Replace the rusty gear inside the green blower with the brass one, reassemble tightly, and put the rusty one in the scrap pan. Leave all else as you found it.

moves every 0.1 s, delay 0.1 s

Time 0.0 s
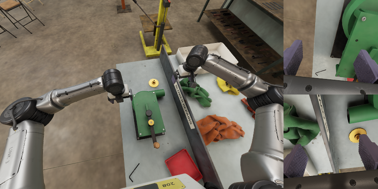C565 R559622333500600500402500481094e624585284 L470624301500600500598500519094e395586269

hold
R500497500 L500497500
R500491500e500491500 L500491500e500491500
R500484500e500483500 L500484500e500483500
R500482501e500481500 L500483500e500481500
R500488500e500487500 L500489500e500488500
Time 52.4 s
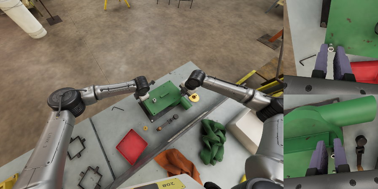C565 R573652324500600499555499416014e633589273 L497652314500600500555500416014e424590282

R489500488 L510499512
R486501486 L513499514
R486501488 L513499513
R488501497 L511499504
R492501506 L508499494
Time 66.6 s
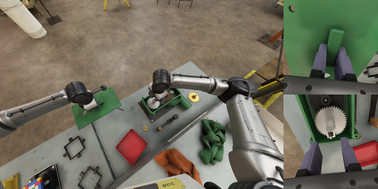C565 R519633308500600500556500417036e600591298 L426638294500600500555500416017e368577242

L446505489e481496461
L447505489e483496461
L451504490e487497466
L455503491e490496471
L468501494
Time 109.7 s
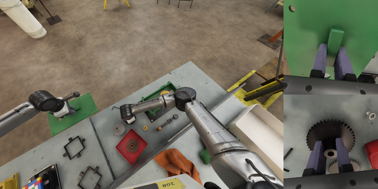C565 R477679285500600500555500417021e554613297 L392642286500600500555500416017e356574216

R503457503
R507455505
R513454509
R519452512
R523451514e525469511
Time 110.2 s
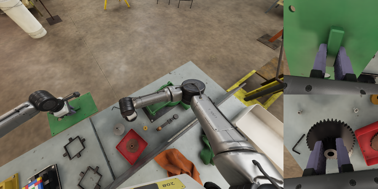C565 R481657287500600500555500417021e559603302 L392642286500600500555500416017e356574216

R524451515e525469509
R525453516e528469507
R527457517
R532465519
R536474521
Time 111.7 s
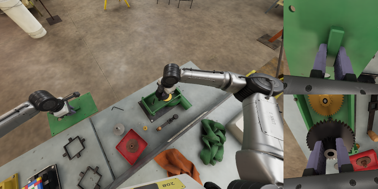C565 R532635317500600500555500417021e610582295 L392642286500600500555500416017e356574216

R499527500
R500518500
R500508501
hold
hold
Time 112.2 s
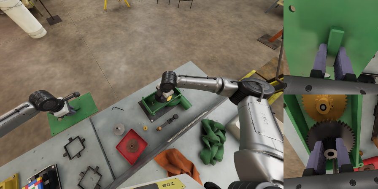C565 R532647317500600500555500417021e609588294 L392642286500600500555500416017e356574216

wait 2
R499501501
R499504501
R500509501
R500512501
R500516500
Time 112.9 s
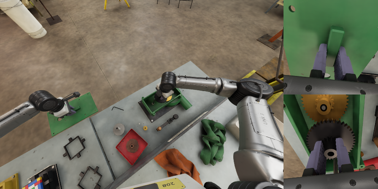C565 R532649317500600500555500417021e609589294 L392642286500600500555500416017e356574216

R499518500
R499516501
R500512501
R500506501
R500503501
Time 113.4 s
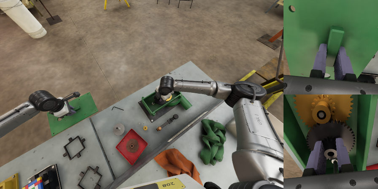C565 R532657317500600500555500417021e608593293 L392642286500600500555500416017e356574216

hold
hold
R500501500500500500513
hold
hold
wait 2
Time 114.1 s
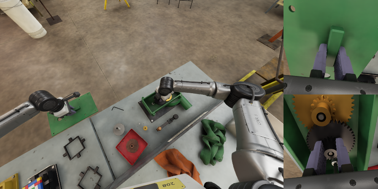C565 R532658317500600500555500417021e608593293 L392642286500600500555500416017e356574216

hold
R499499501
R499493501
R499486500
R500475500
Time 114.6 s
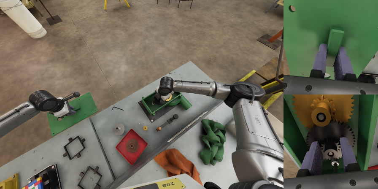C565 R532658317500600500555500417034e608593293 L392642286500600500555500416017e356574216

R500467501
R500461501e505479503
R498461500
R494466497
R487472492
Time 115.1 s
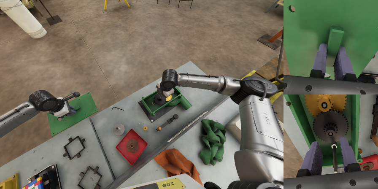C565 R532641317500600500555500417034e610585294 L392642286500600500555500416017e356574216

R474483483
R462493476
R455502471
R454507470
R455512471e457511514
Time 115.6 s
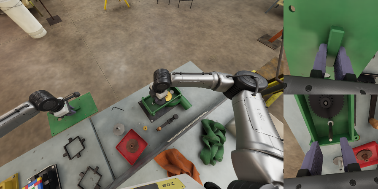C565 R518633307500600500555500417034e599584300 L392642286500600500555500416017e356574216

R456516472
R457518472
R457519471
R456519472
R456520472
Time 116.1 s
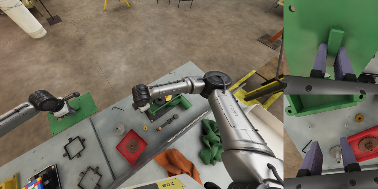C565 R495641292500600500555500417034e576592305 L392642286500600500555500416017e356574216

R457520472
R457519472
R457519472
R457519473
R460518474
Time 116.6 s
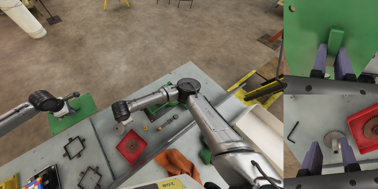C565 R473652277501600500555499417034e550602302 L392642286500600500555500416017e356574216

R464516477
R474512483
R483507490
R493503496
hold
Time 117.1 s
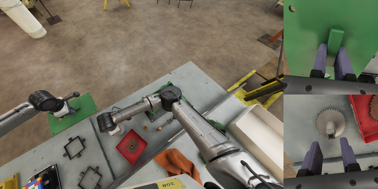C565 R457659266500600500555500417034e533608295 L392642286500600500555500416017e356574216

hold
R499505501
R499512500
R499521500
R500525500
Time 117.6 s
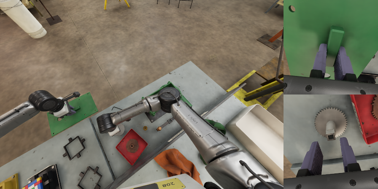C565 R456663266500600500555500417034e533609294 L392642286500600500555500416017e356574216

R500524500
R499519501e499505496
R499514501
R499509501
R500504500
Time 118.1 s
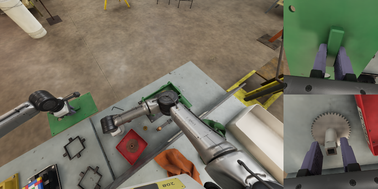C565 R456673266500600500555500417034e532613292 L392642286500600500555500416017e356574216

hold
R500500501500500500466
hold
hold
hold
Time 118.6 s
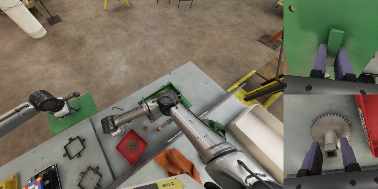C565 R456674266500600500555500417034e533614291 L392642286500600500555500416017e356574216

hold
hold
hold
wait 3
R499493500
R499485500
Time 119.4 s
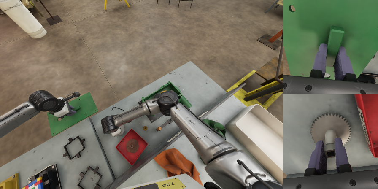C565 R456674266500600500555500417018e533614291 L392642286500600500555500416017e356574216

R499472501
R500462502
R504459504
R510461508
R522465516
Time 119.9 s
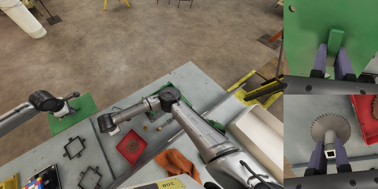C565 R457660266500600500555500417018e533608295 L392642286500600500555500416017e356574216

R533468523
R539470527
R539470528
R539470527
R539469527e545477510
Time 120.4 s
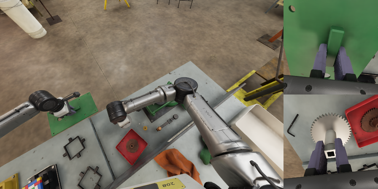C565 R473644277500600500555500417018e551598303 L392642286500600500555500416017e356574216

R540469528e546474508
R540470528
R539470528
R539470528
R540472529
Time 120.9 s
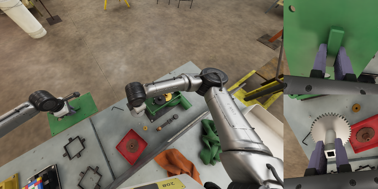C565 R494629291500600500556499417018e574587307 L392642286500600500555500416017e356574216

R541476528
R542484529
R541493528
R529506521
R514513511
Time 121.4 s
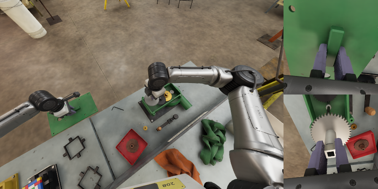C565 R516619306500600500556500417018e597580302 L392642286500600500555500416017e356574216

R503511503
hold
hold
hold
R499502501
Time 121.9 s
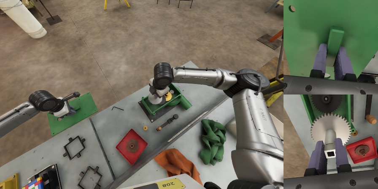C565 R520624309500600500555500417018e600581300 L392642286500600500555500416017e356574216

R499507501
R500513501
R500518501
R500523501
R499525500
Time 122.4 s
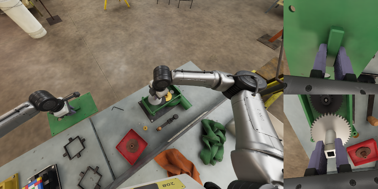C565 R520629309500600500555500417018e600584299 L392642286500600500555500416017e356574216

R500526500e499510498
R500525501e499509498
R500522501
R500519501
R500512501
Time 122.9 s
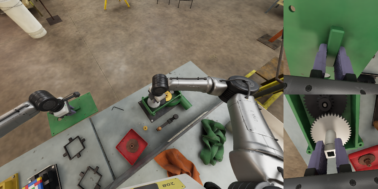C565 R519643309500600500555500417018e600591298 L392642286500600500555500416017e356574216

R500505501
R500501501
hold
hold
R500501501500500500514 L506497502
R500500501 L513496504
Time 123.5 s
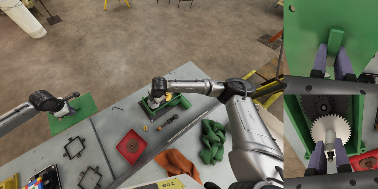C565 R519647309500600500555500417018e600593298 L392642286500600500555500416017e356574216

R500494501 L526494507
R500486501 L536492509
R500473501 L546491511
R502468502500500500496 L551491512
R511474509 L552490511e518501539
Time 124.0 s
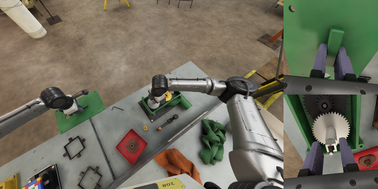C565 R520642309500600500555500417032e600590298 L406640290500600500555500417017e359576226

R521486517 L552490511e520498540
R533499525 L552490512
R540506531 L552491512
R543510533 L551491512
R543511534e524495485 L551491512
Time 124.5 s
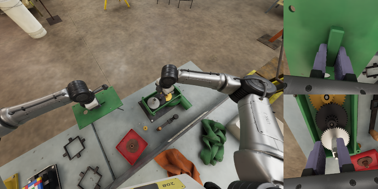C565 R532636319500600500555500417023e610585294 L433636296500600500555500417017e370576246

R543511533e520494487 L552491512
R544510534 L552490512
R544511534 L552491512
R543511534 L552491512e541499532
R541514533 L552492512e543498530
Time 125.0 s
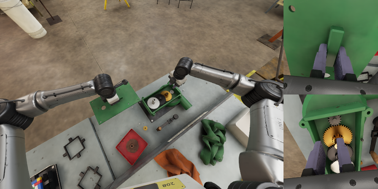C565 R555642336500600499555499417023e619584288 L460633302500600500555500417017e388578266

R541517532 L552493512e544498527
R539523530 L552495511e546501524
R536527528 L552496511e547501521
R532533525 L552498512e550502519
R527535522 L552498512e550500516
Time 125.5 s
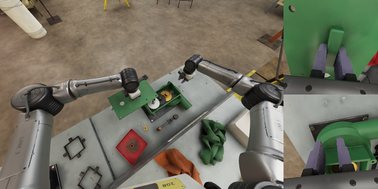C565 R576652352500600499556499417023e620586287 L488631308500600500555500417017e412578280

R516536514 L552498512e551500513
R507535507 L552497512e552499510
R501529502 L552498512e554501507
R500520501 L552498512e553501503
R499509501 L552498512e555501500
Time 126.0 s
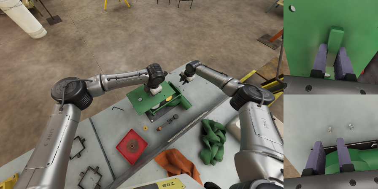C565 R584669359500600499555499417023e614594289 L515631315499600500555500417017e439579286

R499503500 L548499511e551498497
L532506508
L516512505
L503510503
hold
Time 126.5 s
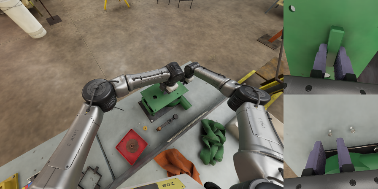C565 R584672359500600500555500417023e613595289 L535634319500600500555500416017e461580285

L499498501
hold
hold
L499502501
L500506501
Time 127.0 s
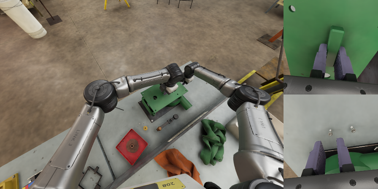C565 R583672359500600500555500417023e613595289 L535635319500600500555500416017e461581285

L500512500
L501517500
L500522500
L500523500
L500521501
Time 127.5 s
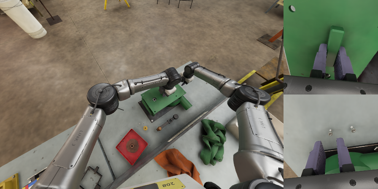C565 R583672359500600500555500417023e613595289 L535644319500600500555500416017e462586284

L500517501
L500511500
L500505500
hold
L500498501
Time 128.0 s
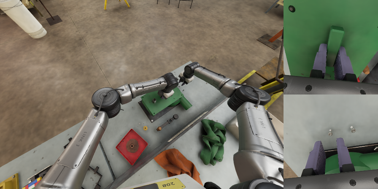C565 R583672359500600500555500417023e613595289 L535652319500600500555500417017e463591283

hold
hold
L501500500500500500514
R500500501
hold
R500500501
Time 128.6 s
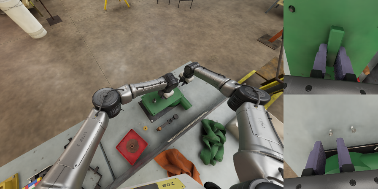C565 R583672359500600500555500417023e613595289 L535653319500600500555500416017e464591283

hold
hold
L499499500
L499494500e498494502
L500486500e497489503
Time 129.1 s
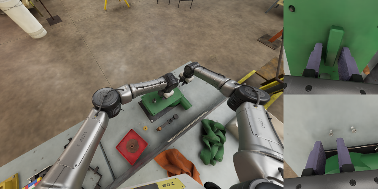C565 R583672359500600500555500417023e613596289 L535652319500600500555500416031e463591283

L500475501e498484505
L499466500500500500492
L496463500
L491467498
L476478495
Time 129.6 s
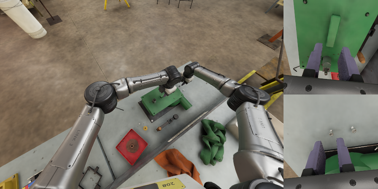C565 R583672359500600500555500417023e613596289 L534637319500600500555500416031e461583285

L460489493
L449498491e446497502
L446502490e443498498
L446507490e446501495
L446512490e447505491
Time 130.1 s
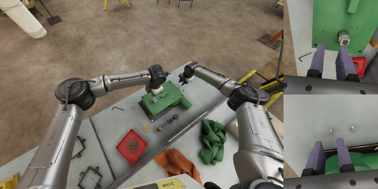C565 R583672359500600500555500417023e613596289 L512633315500600501555500416023e438580286

L447517490e450508488
L448520490e451508485
L451523490
L457525492
L471529494
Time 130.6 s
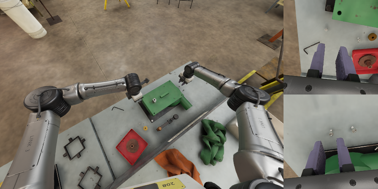C565 R583672359500600500555500417023e613595289 L485643309500600500555500416023e413583279

L484533497
L495536499
L499536500500499500500
L500537500e507517498
L500535500
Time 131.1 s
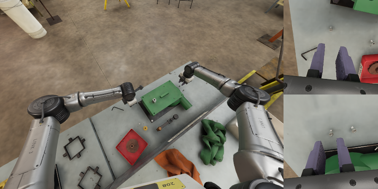C565 R583672359500600500555500417023e613595289 L479661308500600500555500417023e407593274

L500528500
L501519500
L501510500
hold
hold
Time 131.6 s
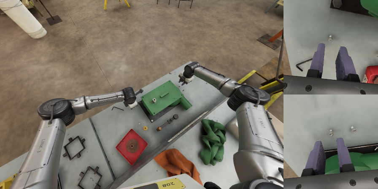C565 R583672359500600500555500417023e613595289 L479672308500600500556500417023e410599274

hold
hold
hold
R501500499
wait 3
R500508500 L499508500
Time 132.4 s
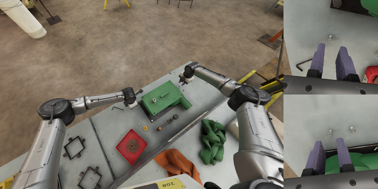C565 R584672359500600500555500417023e613595289 L479672308500600500556500417023e410599273

R500517500 L499517500
R499526499 L500525499
R499528500 L500527499
R500523500 L500523499
R500514500 L500515500
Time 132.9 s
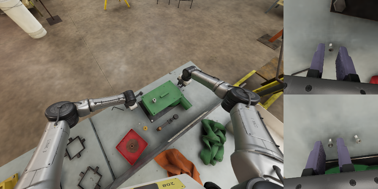C565 R584682359500600500556500417023e609600290 L479682308500600500556500417023e412604272

R500506500 L501507501
hold
R499500501 L500500500
R500500500500500500476 L499500500500500500476
R500500500
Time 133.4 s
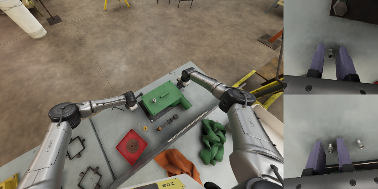C565 R583685359500600500555500417023e607603290 L479685308500600500555500417023e413606272

hold
hold
hold
hold
hold
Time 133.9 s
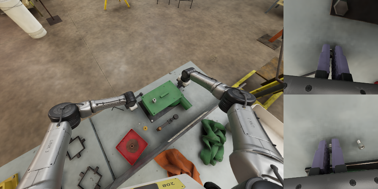C565 R584685359500600500555500417008e607603290 L479685308500600500555500417008e413606272

hold
R500493500 L500493500
R500485500 L500485500
R500474501 L500474501e494483505
R500466501 L501466501
R500461501 L500461500
R500460498e516478497 L500461499
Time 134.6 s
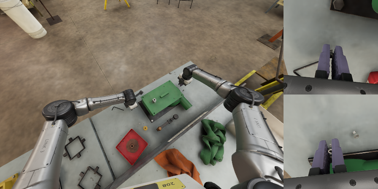C565 R583675359500600500555500417008e611598289 L479675308500600500555500417008e411601273

R498461491e519479493 L500461500
R495463484e521480490 L501461500
R490466472e524483485 L500461500
R485468462e526484481 L501461500
R484470457e525485480 L509467504
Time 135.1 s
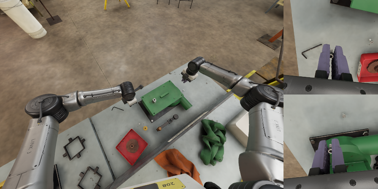C565 R581655352500600500555500417008e622587285 L479654308500600500555500417008e406590275

R483472456e521487482 L521474508
R483481454e518490483 L536483514
R483491453 L545490518
R486499461 L541500516
R490502473 L530506511
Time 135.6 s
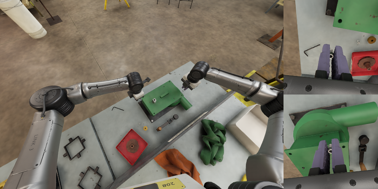C565 R573644329500600500555500417008e633582276 L492643313500600500555500417008e418584281

R494503486 L514506506
L504502502
hold
hold
hold
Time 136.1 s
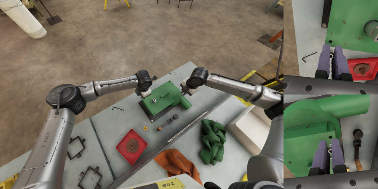C565 R570644322500600500555500417008e634582274 L500644316500600500555500417008e426586283

hold
L500501500
hold
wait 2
R500506500 L500506500
R500512500 L500513500
